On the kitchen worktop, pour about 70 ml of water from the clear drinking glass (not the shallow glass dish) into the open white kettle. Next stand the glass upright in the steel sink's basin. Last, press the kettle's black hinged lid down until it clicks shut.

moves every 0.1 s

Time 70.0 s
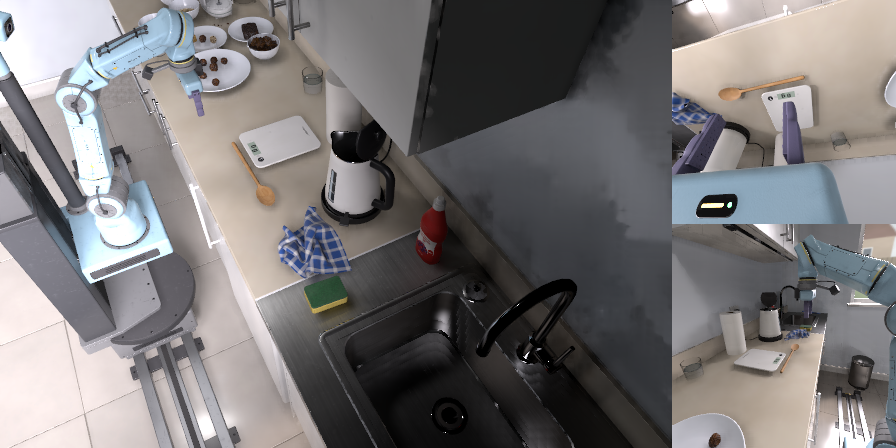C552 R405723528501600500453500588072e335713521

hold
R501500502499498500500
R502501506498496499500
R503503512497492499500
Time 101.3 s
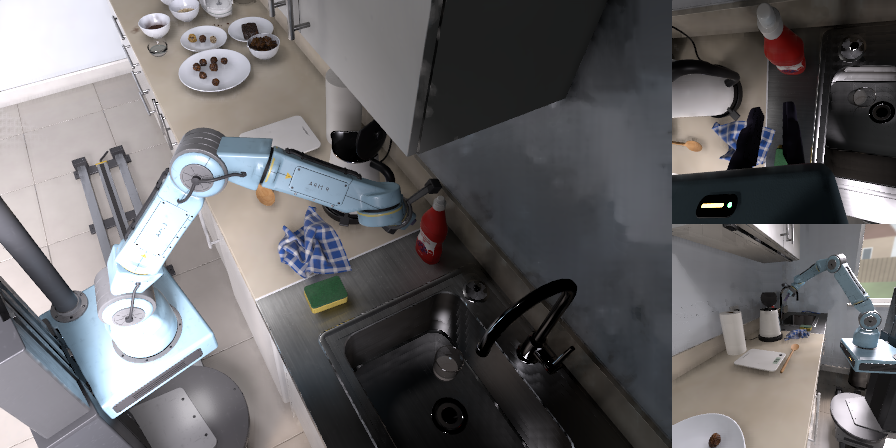C552 R545723428542578546567508426023e444664408

R497481551501491503493
R497480552500491503500
R496480552500491502493
R496481552501491502500
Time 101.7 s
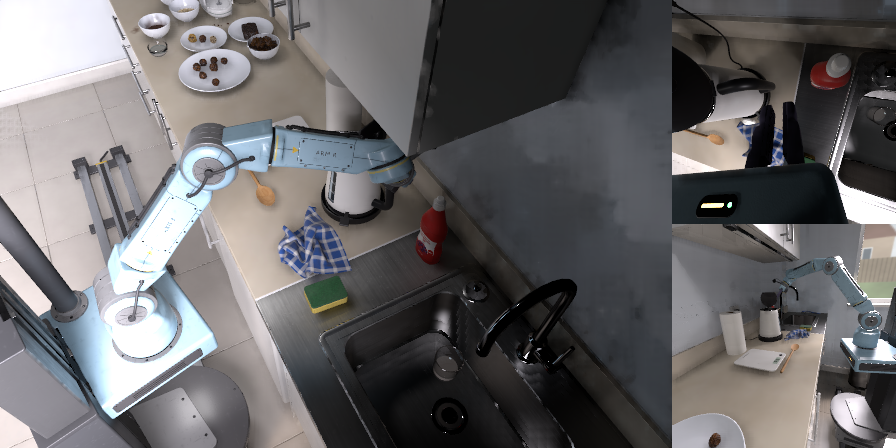C552 R544715451532580551576511436010e446667415

R495482550501491503495
R488488548500491503500
R481495543500491503495
R480498531500493502500
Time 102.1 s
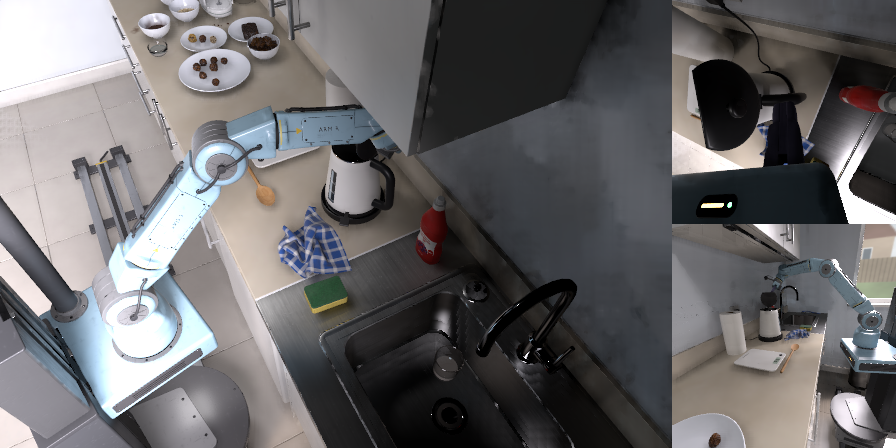C552 R538710471522581555583514446000e448671421

R485502518500496501500
R491502508
R497500502501499500500
hold
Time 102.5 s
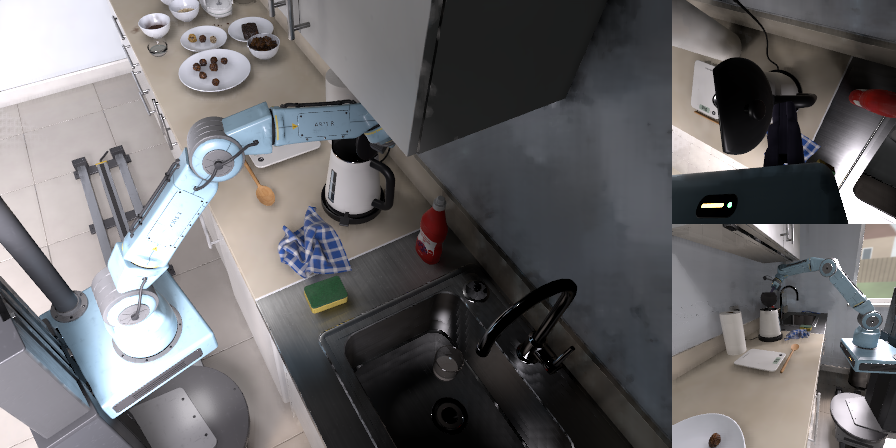C552 R535711474520581556584515448000e446671423

hold
R496501503
R492502507499500501500
R488500510
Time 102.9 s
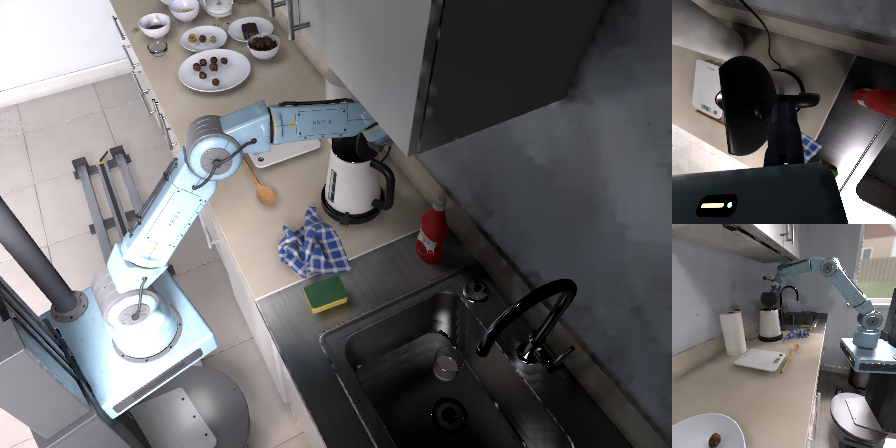C552 R532711476519581555584515449000e445670423

R486499512
R486498513
R485498514
R483500515
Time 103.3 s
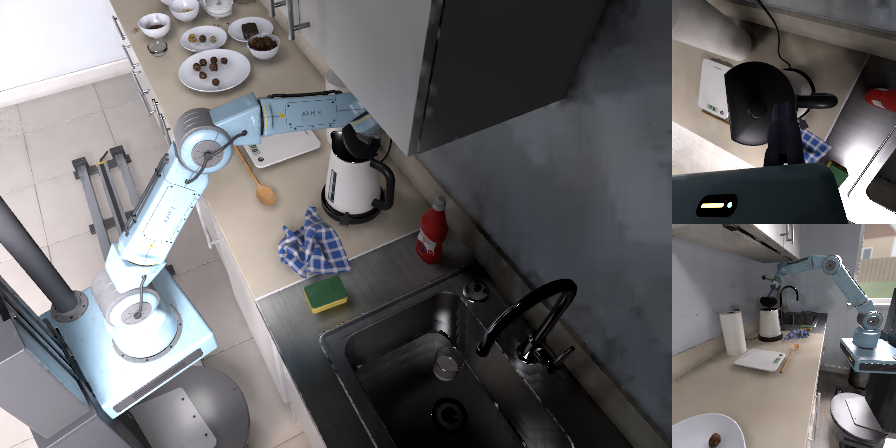C552 R526711482519581555584515449000e441668426

R481502516
R480508519
R479513519
R481517517
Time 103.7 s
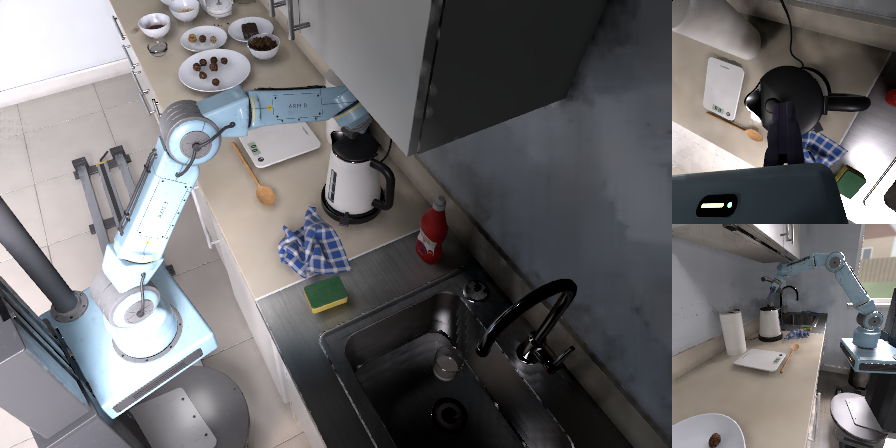C552 R517715490519581555584515449000e435665429

R484518514
R490516509
R494512505
R496509503
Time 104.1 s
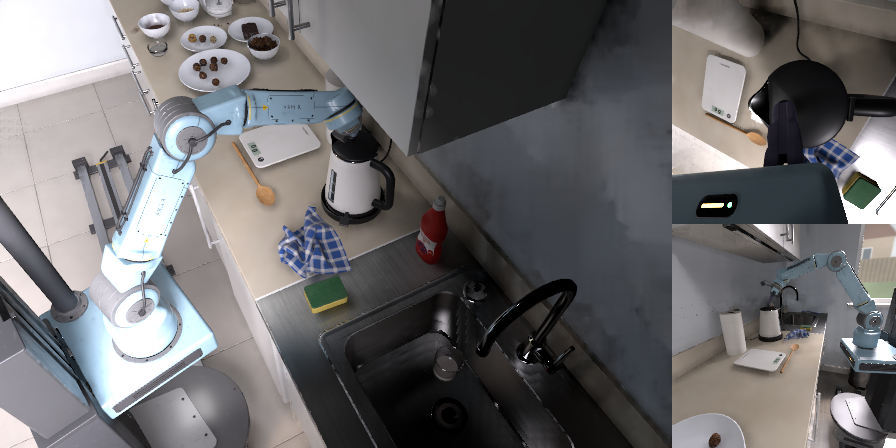C552 R514721494519581555584515448000e432665431

R497507502
hold
hold
R498497501499500501510
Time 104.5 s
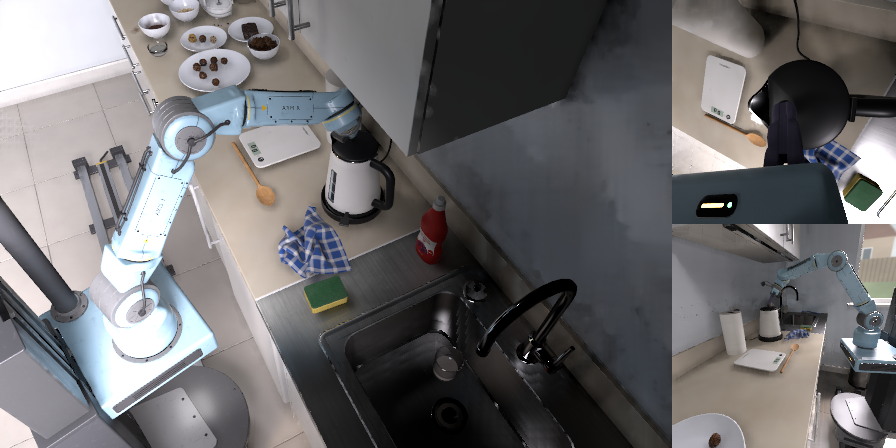C552 R513721494520581556584515448000e431665431

R495488498499500501532
R486476489
R475469479500500500540
R469469475500500500540
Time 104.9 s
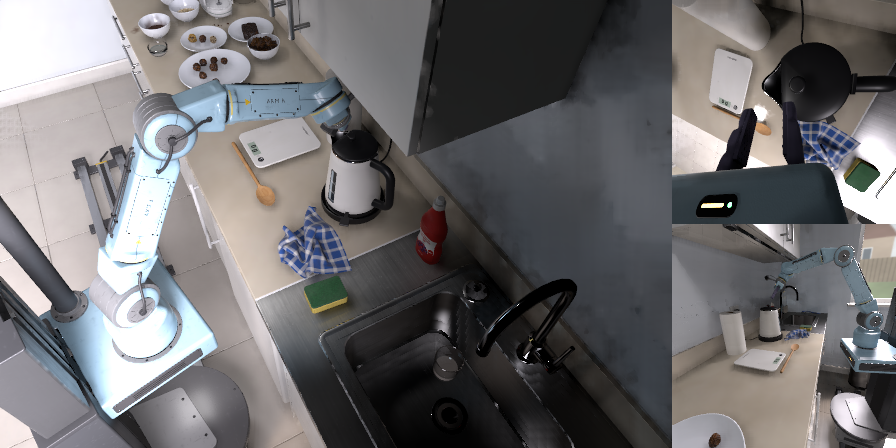C552 R505711488519581555584515448039e425660426

R468473474500500500540
R475480480
R484487486
R493495495
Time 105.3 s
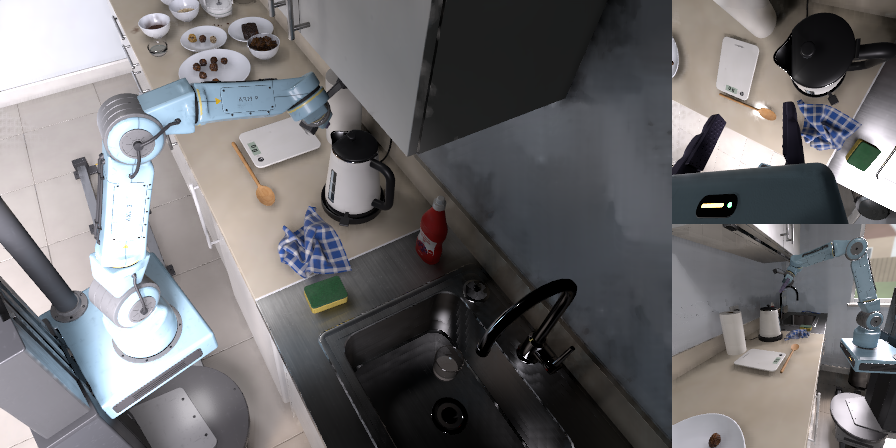C552 R496703480519581555584515448072e414653416

R498498499
hold
R501500500
hold
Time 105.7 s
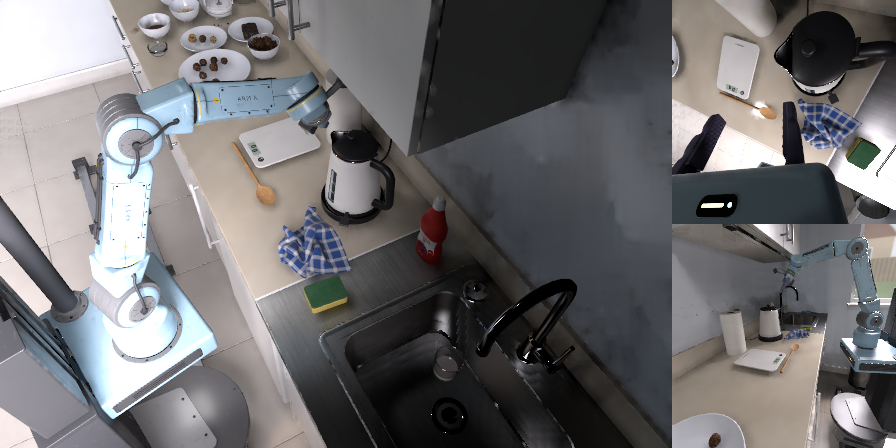C552 R496703480519581555584515448072e414652416

hold
hold
hold
hold
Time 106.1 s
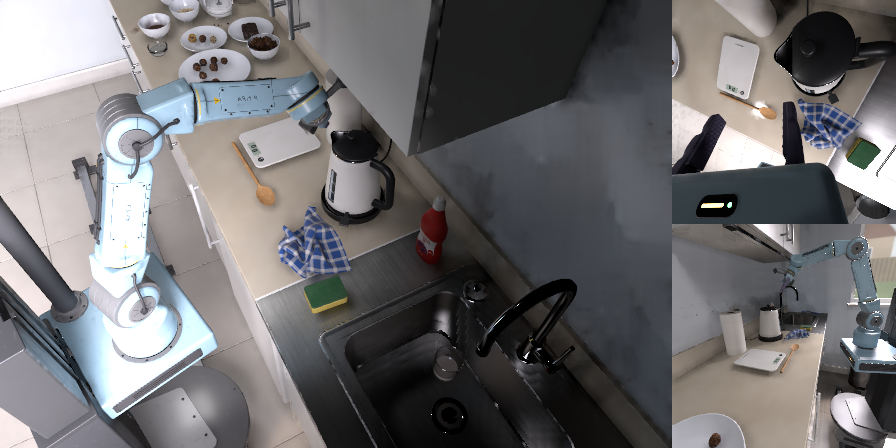C552 R496703480519581555584515448072e414652416

hold
hold
hold
hold
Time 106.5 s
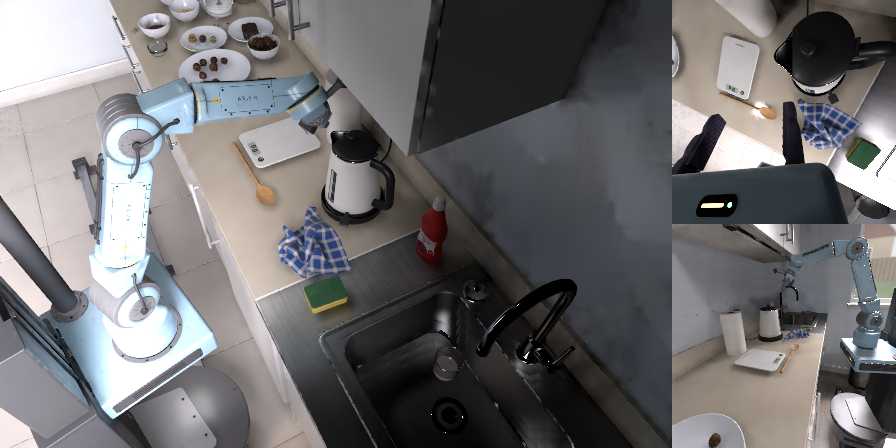C552 R496703480519581555584515448072e414652416

hold
hold
hold
hold
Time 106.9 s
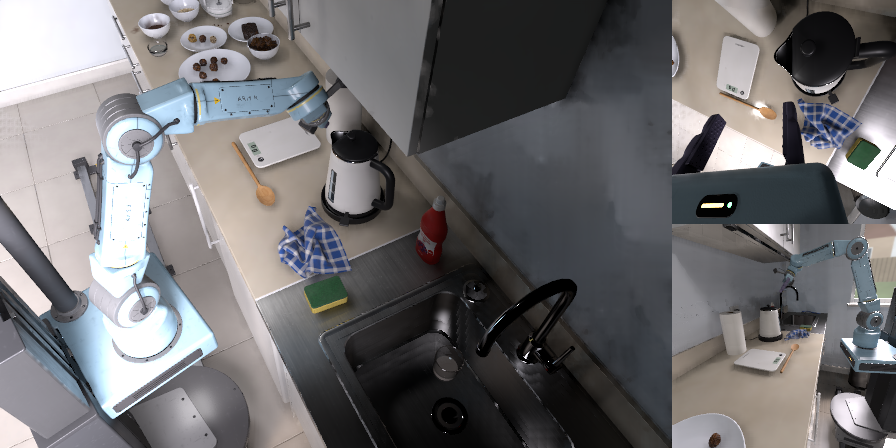C552 R496703480519581555584515448072e414652416

done
